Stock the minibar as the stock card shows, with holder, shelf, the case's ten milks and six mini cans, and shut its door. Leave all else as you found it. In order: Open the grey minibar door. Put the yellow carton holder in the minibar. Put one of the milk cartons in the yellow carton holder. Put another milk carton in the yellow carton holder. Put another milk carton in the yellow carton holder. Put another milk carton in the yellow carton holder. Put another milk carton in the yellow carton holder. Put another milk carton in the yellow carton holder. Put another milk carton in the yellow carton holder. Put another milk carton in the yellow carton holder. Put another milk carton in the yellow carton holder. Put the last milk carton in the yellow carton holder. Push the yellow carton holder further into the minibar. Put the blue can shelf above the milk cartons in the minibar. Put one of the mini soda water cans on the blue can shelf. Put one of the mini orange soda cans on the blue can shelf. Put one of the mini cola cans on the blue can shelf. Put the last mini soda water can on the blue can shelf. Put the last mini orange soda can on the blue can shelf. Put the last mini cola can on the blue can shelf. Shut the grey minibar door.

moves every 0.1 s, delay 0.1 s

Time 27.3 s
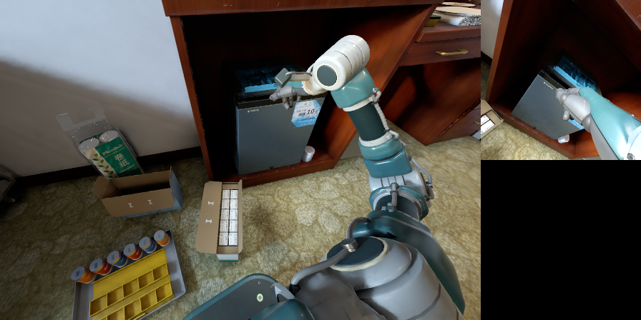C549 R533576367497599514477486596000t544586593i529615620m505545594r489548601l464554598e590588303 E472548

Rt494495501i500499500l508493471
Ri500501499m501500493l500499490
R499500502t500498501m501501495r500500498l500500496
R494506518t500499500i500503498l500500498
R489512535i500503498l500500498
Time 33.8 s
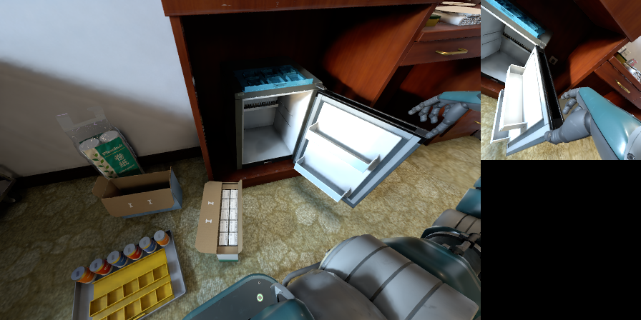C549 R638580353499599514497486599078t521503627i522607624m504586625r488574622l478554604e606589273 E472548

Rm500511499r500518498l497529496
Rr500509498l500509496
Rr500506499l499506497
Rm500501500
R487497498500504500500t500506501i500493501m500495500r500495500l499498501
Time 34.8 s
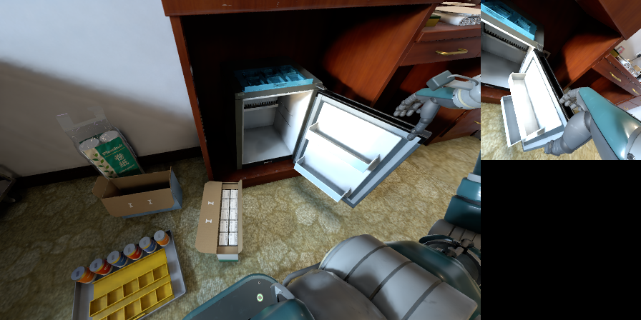C549 R615576350502599510525490596083t515498624i521595625m504597625r488597622l473594607e605593270 E472548

R454516493497518502500t500507500i500495500m500495500r500495500e499502496
R455525494497515502500i500497500m500495500r500495500e504498488
R456535494498512501500t500509500i500495500m500499500e503500486
R456545494498511501500t500501500i500498500r500499500e499507489
R456552494498511502500m500498500r500499500e497509491
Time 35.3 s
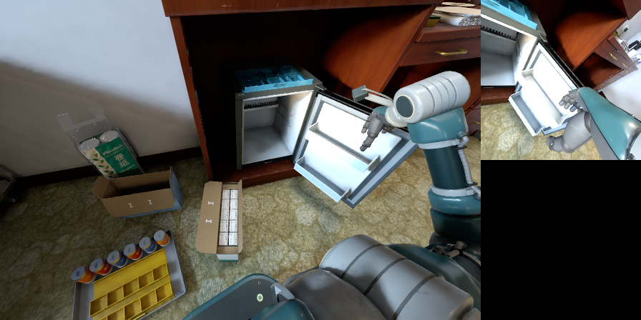C549 R591590347502600505553494585064t515509624i521587625m504589625r488589622l473590609e606594266 E472548

R459557494498511502500e497509493
R462558494498511502500e497507498
R464557494498511501500
R465555495499512501500
R466554495499512501500
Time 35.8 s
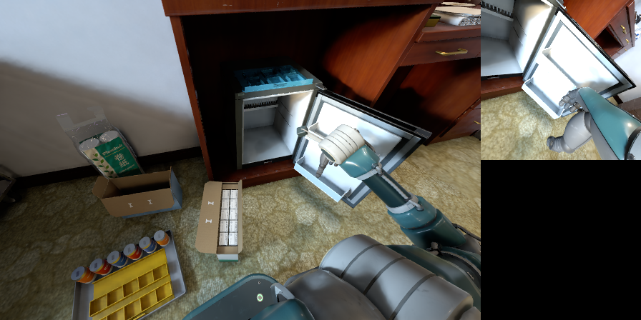C549 R570621344501600502570498572065t515507624i521587625m504587625r488588622l473590609e604598265 E472548

R472543495498509501500
R485522497499504501500
hold
hold
hold
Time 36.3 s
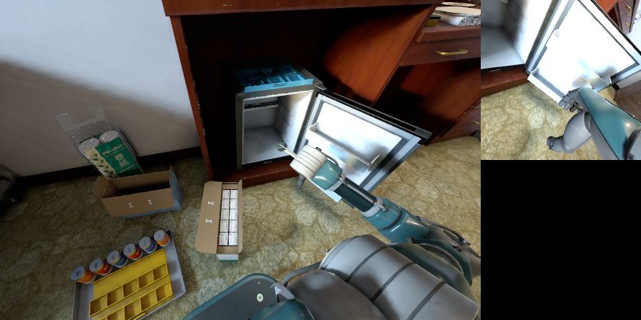C549 R560635343500600500577500564065t515507624i521587625m504587625r488588622l473590609e600602270 E472548

B500501501
B500502506
B500503514
B500504522
B500506529
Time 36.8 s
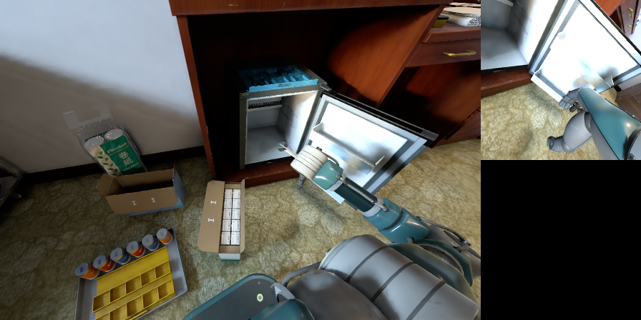C549 R560635343500600500577500564065t515507624i521587625m504587625r488588622l473590609e601602269 E472548

B499507536
B499509543
B499510550
B500511556
B499512561
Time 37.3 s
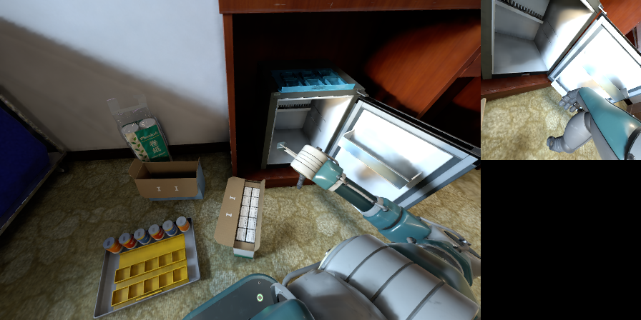C549 R560635343500600500577500564065t515507624i521587625m504587625r488588622l473590609e602602268 E472548

B499513566
B499514570
B499515574
B499516578
B498516580
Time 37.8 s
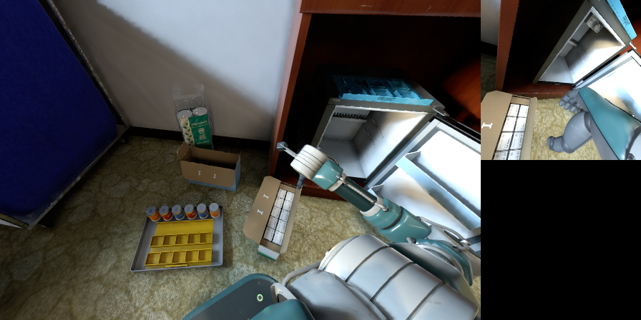C549 R560635343500600500577500564065t515507624i521587625m504587625r488588622l473590609e603602267 E472548

B498516582
B498517583
B499517584
B499517583
B499516582
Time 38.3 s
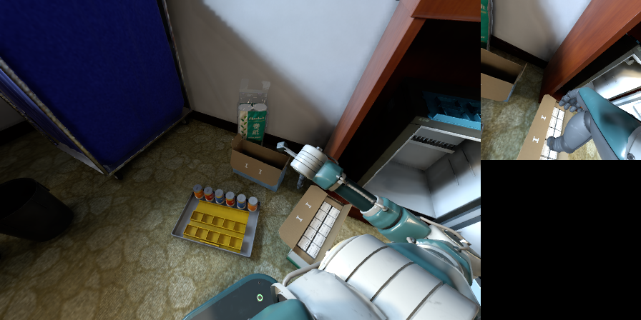C549 R560635343500600500577500564065t515507624i521587625m504587625r488588622l473590609e603602267 E472548

B498516580
B498515578
B499515575
B499514571
B499513567
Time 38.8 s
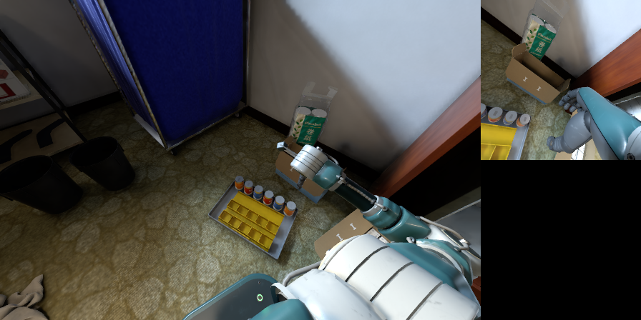C549 R560635343500600500577500564065t515507624i521587625m504587625r488588622l473590609e603602268 E472548

B499512562
B499512556
B499511550
B500509544
B500507538
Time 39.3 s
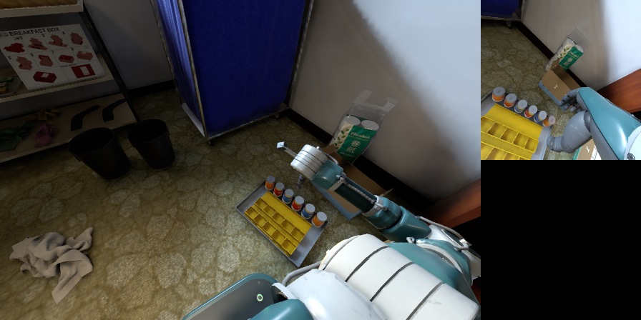C549 R561635343500600500577500564065t515507624i521587625m504587625r488588622l473590609e602602269 E472548

B500506530
B500504523
B500503515
B500502508
hold
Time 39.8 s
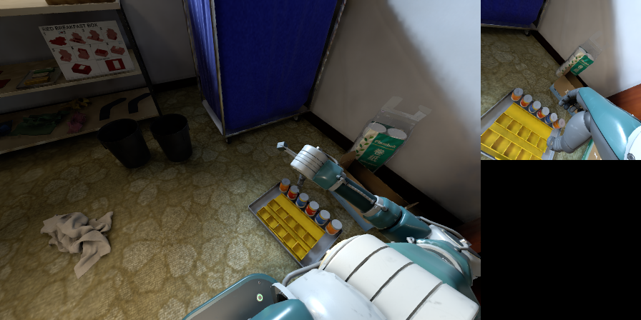C549 R560635343500600500577500564065t515507624i521587625m504587625r488588622l473590609e601602270 E472548

hold
R500503499
R501524499
R502546500
R503556499500501500500e495513486
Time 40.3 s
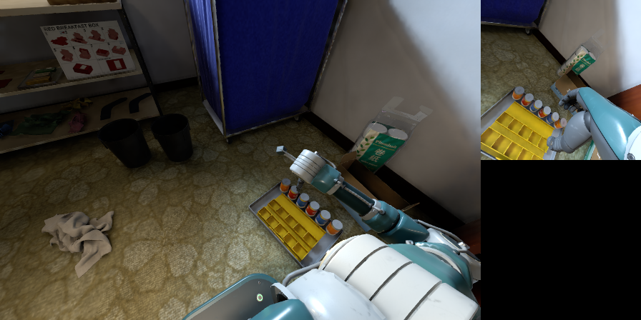C549 R561643343500600500577500564065t515507624i521587625m504587625r488588622l473590609e600603268 E472548

R503557499e494512488
R503558499e491515489
R502557499e488517490
R502557499e486518492
R503557499501501500500e484518494
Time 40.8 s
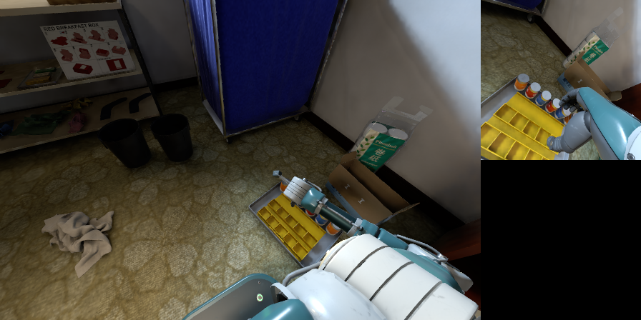C549 R563674343500600499577500564065t515507624i521587625m504587625r488588622l473590609e595611262 E472548

R503557499e482519495
R502552500e482518497
R501532500
R501511500
R500500500
